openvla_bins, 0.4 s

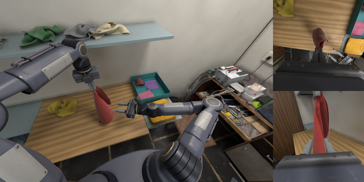R -120 106 644, -96 -3 28, 21 -72 66, 41. L -244 -20 560, -1 64 77, 94 -26 23, 2. Base. Camera 1571, 0 -68 -73

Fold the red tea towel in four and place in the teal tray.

128 123 134 126 131 128 85 128 128 128 133 119 122 5 128 128 128
